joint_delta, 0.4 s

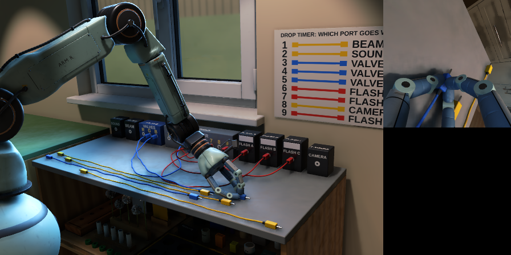R joints 15 48 100 97 -46 31, 442 -328 18, -2 -76 -65, -88 -29 38, 5, tips 0 -13 145, 4 3 142, -10 8 146. Torso joints 236. Base. Camera -403 -844 484, 76 60 -27, 61 -79 -6

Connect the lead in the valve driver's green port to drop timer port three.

R497483509511498488495t500516492i489493493m520484485 B500500500
